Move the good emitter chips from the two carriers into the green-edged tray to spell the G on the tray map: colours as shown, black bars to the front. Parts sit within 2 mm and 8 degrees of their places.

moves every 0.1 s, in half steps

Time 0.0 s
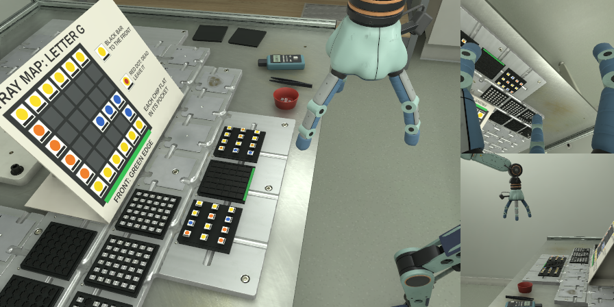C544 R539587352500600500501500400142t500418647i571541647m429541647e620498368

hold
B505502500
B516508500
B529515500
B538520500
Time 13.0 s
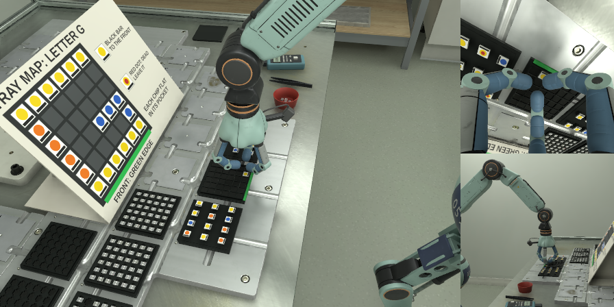C544 R501645388500600500474500403016t500484633i514508633m486508633e564524374

R477498570
R474500578
R474502578
R476504574
R480504562
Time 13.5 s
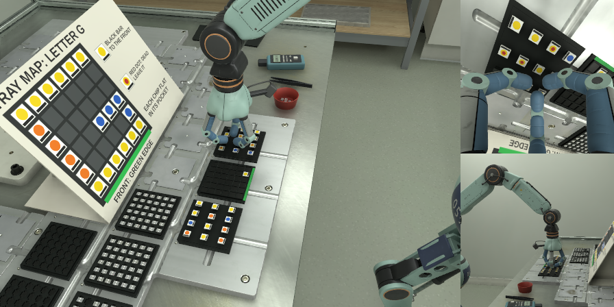C544 R494645408500600500474500403016t500484633i514508633m486508633e560531384

R486506542
R492506521
hold
R499500503
hold
hold
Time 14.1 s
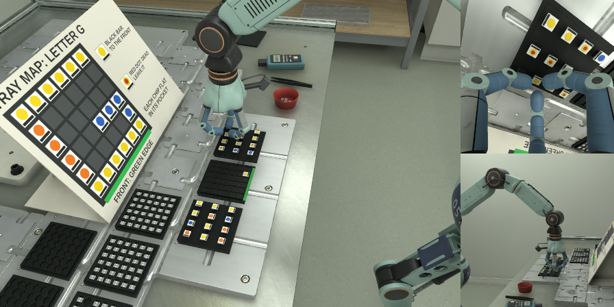C544 R492646414500600500474500403016t500484633i514508633m486508633e559535387

R499506498
R499512498
R500510500
R500506500
hold
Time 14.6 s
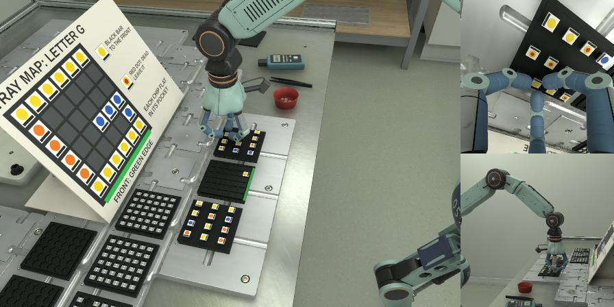C544 R492648414500600500474500403016t500484633i514508633m486508633e558536387

hold
hold
Rt500506500i495497500m505497500
hold
Rt500505500i495497500m505497500
Rt500501499i498499499m501499499
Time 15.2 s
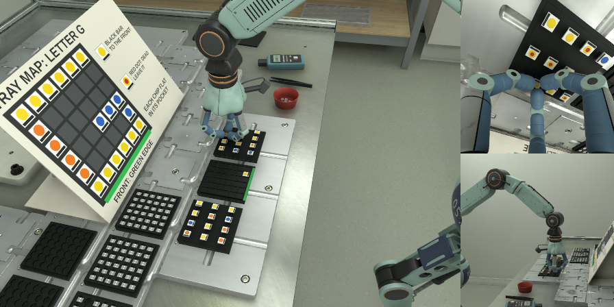C544 R492648414500600500474500403008t500488634i511506634m489506634e558536387

Rt500503497i496497496m504498496
Rt500504497i494496495m506497495
Rt500504497
Ri494497496
hold
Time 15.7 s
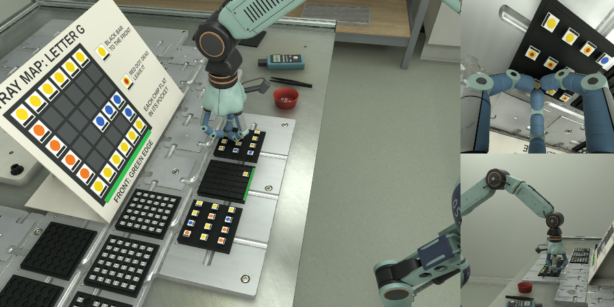C544 R492648414500600500474500403009t500488633i511506633m489506633e558536387

hold
R500494500
R499486498
R495484485
R490486467
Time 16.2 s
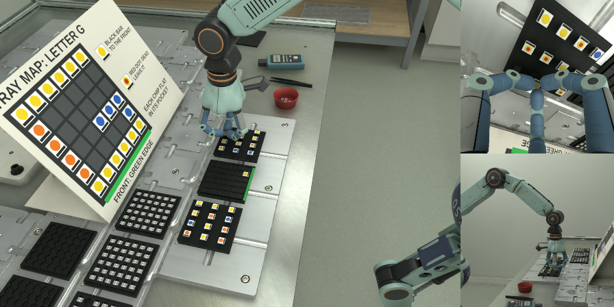C544 R491645411500600500474500403009t500488633i511506634m489506633e559534386

R483490442
R475496421
R476502417
R477506420
R483514444
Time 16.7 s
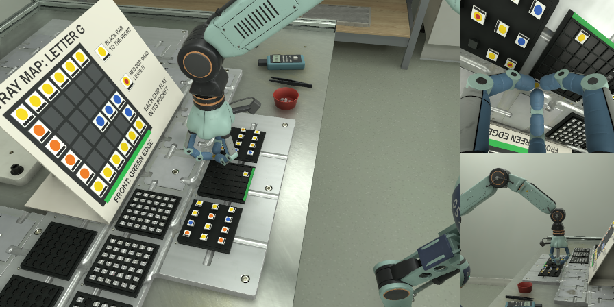C544 R486645393500600501474501403009t500488633i511506634m489506633e556534377

R490520469
R495516489
R498512496
R500508500
R500506500
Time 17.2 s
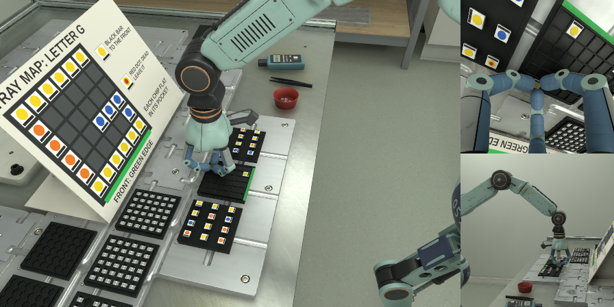C544 R484649389500600500474500403009t500488633i511506634m489506633e554537375

hold
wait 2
Rt500502499i497498498m503498498
Rt500501500i499500500m501500500
Rt500498500i502501500m498501500
Rt500496500i504502500m496502500
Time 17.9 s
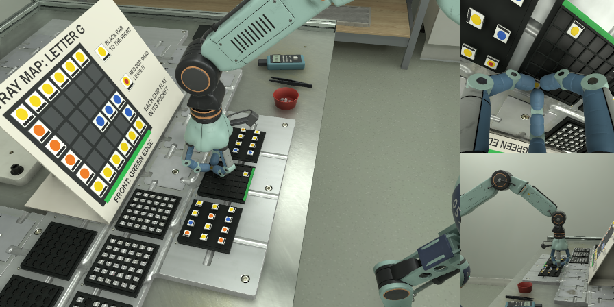C544 R484649389500600500474500403009t500488633i511507634m489506633e554537375

Rm497502500
Ri502501500
Rt500499499i500500499m500500499
hold
R500494500
R500486500
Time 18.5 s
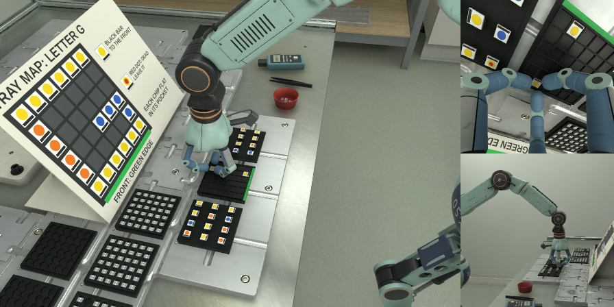C544 R484649389500600500474500403016t500484632i514508633m486508632e555537375

R505480511
R509480529
R516486550
R523494571
R525502574
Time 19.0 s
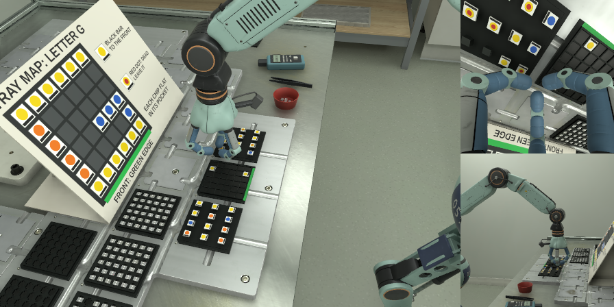C544 R487645397500600500474500403016t500484632i514508633m486508632e557534380

R518506560
R510506537
R505502515
R502500504
R500500500
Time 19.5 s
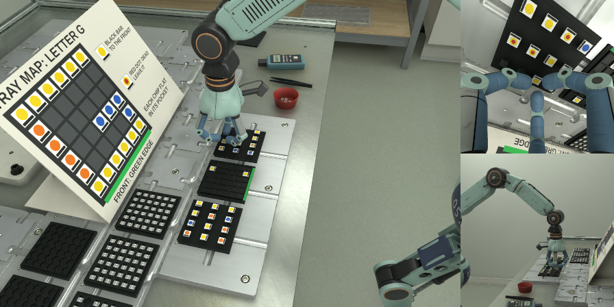C544 R490646408500600500474500403016t500484632i514508633m486508632e558534384

hold
R500504500
R500510500
R500512500
R498508501
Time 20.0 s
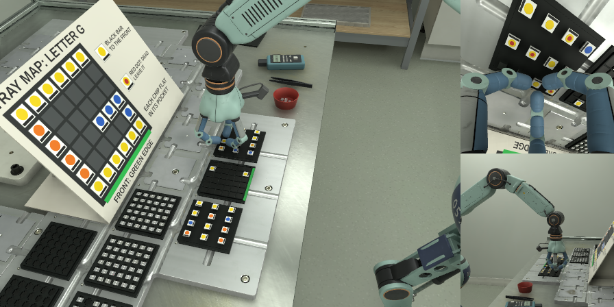C544 R490648408500600500474500403016t500484632i514508633m486508632e558535384

R500504500
R500502500
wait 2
Rt500505500i496498500m504498500
hold
Rt500505500i496497500m504498500
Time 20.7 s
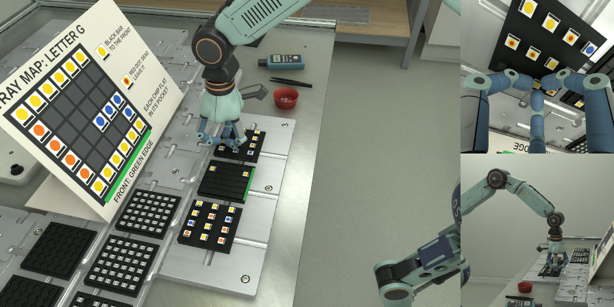C544 R490648408500600500474500403010t500487632i511507633m489507633e557535384

Rt500504500i496497500m504498500
Rt500501499i497498498m502499498
Rt500503497i495497496m505497496
Ri495497495
hold
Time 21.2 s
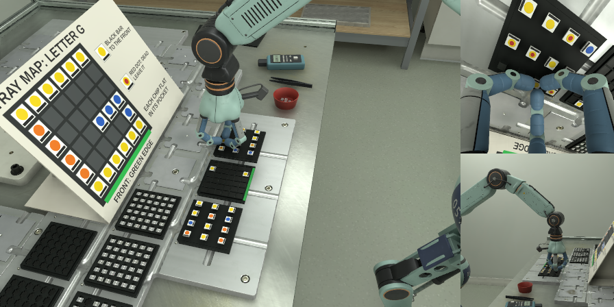C544 R490648408500600500474500403009t500488633i511506633m489506633e558535384

hold
R500494500
R501486497
R502484486
R507486471
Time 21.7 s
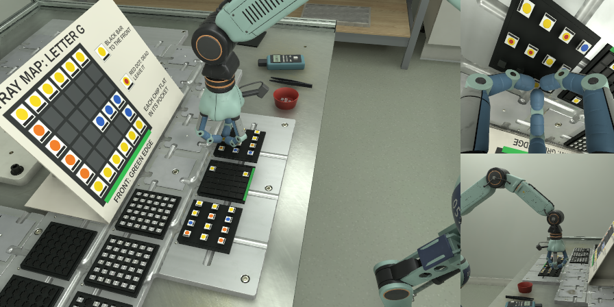C544 R491646407500600500474500403009t500488633i511506633m489506633e558534384

R514492443
R520496418
R523500406
R526500403
R524502408
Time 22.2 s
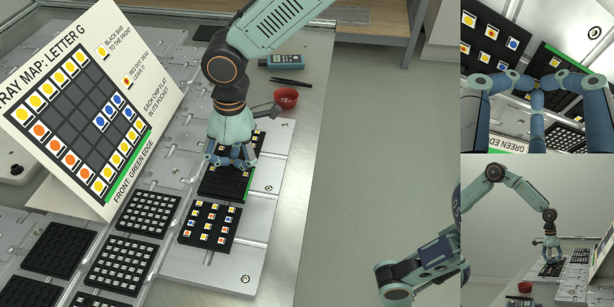C544 R496645386500600501474501403009t500488633i511506633m489506633e562526373

R520504423
R512512449
R507520473
R504520489
R501514497
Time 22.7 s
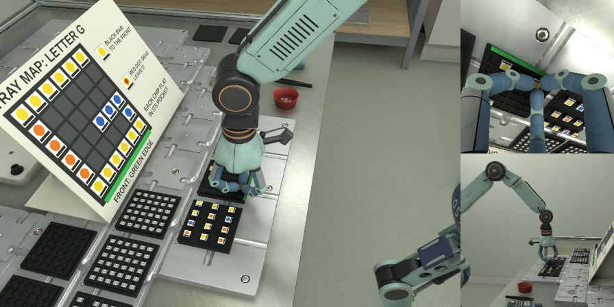C544 R500648373500600501474501403009t500488633i511506633m489506633e562525367

hold
R498502501
R498502501
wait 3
Rt500502499i497499498m503499498
Rt500501500i499500500m501500500
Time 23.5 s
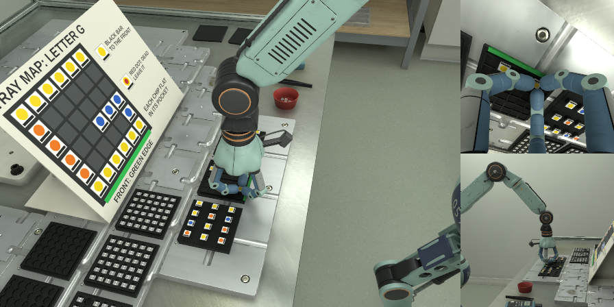C544 R499649373500600500474500403009t500488633i511506633m489506633e561526368

Rt500498500i502501500m498501500
Rt500496500i503502500m497502500
hold
Rt500498500
hold
hold
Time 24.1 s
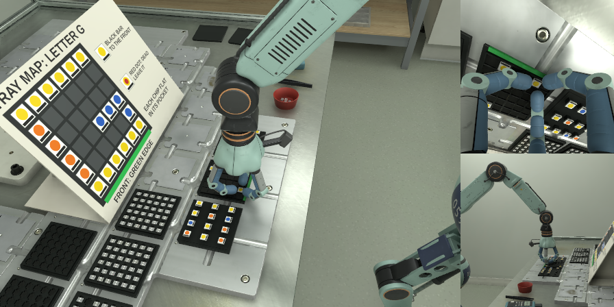C544 R499649373500600500474500403016t500484633i514508633m486508633e561526368

R500494500
R500486500
R499480492
R494480481
R488486464
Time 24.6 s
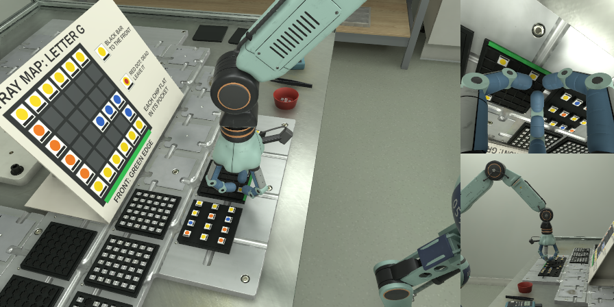C544 R499646371500600500474500403016t500484633i514508633m486508633e563524367

R483496448
R482502446
R486506458
R490506474498502501500
R495502489
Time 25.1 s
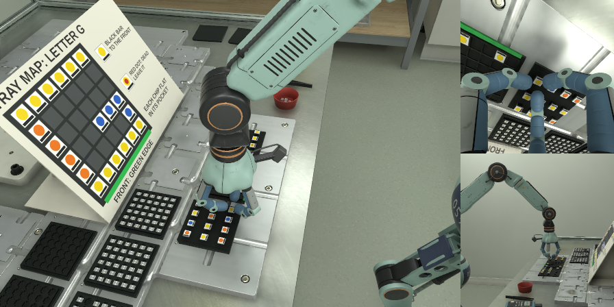C544 R495646360500600500473500404016t500484633i514508633m486508633e561526361

hold
hold
R500506500
R500512500
R500512500
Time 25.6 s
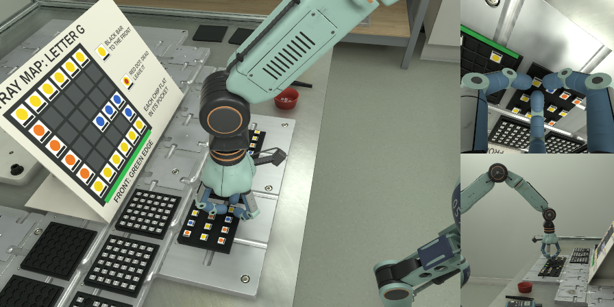C544 R495647360500600500473500404016t500484633i514508633m486508633e560527361

R500508500
hold
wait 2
Rt500506500i495497500m505497500
hold
Ri495497499m505497499
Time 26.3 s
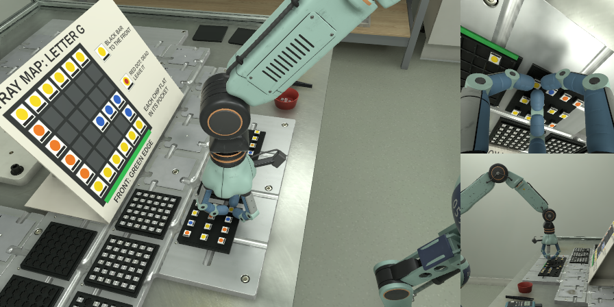C544 R495648360500600500473500404009t500488633i511507634m489507633e560528361

Rt500500499i498499499m501499499
Rt500503497i496498496m504498496
Rt500504497i494497496m506497496
Rm506497496
hold
